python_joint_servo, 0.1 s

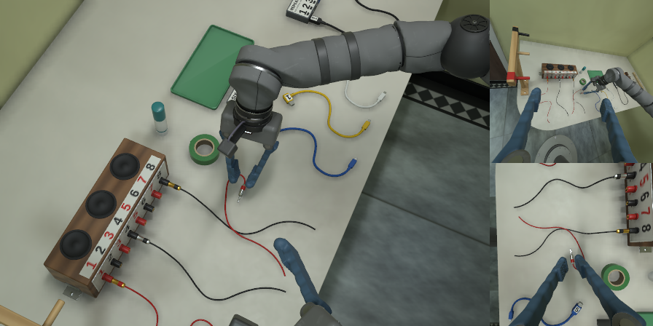R joints 75 13 -84 57 -116 92 -92, 627 -14 841, -9 27 -96, 96 29 0, 16. L joints 64 72 -21 140 -125 106 26, 437 262 1218, 68 -30 -67, -17 -95 26, 124. Camera 334 429 1927, 25 -38 -89, -82 -58 2
right.servo_j([1.307, 0.221, -1.475, 1.002, -2.024, 1.598, -1.606])
right.gripper.move(0.016)
left.servo_j([1.125, 1.264, -0.371, 2.445, -2.190, 1.846, 0.455])
left.gripper.move(0.124)

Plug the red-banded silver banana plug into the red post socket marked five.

right.servo_j([1.299, 0.218, -1.475, 0.995, -2.025, 1.590, -1.606])
